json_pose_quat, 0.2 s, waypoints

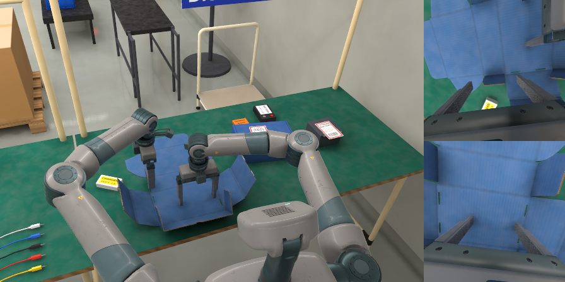R 597 40 15, 0 0 -100, 7 -100 0, 119. L 705 209 86, 11 1 -99, -99 -7 -11, 128. Base. Camera -318 268 1077, 74 -22 -64, -25 -97 4
{"right": {"position": [0.597, 0.040, 0.015], "rotation": [0.000, 0.999, 0.035, 0.002], "gripper": 0.119}, "left": {"position": [0.705, 0.209, 0.086], "rotation": [0.041, -0.731, 0.680, -0.038], "gripper": 0.128}, "base": [0.000, 0.000, 0.000]}

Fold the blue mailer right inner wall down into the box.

{"right": {"position": [0.597, 0.040, 0.001], "rotation": [0.004, 0.999, 0.035, 0.000], "gripper": 0.120}, "left": {"position": [0.696, 0.208, 0.041], "rotation": [0.033, -0.732, 0.680, -0.030]}}
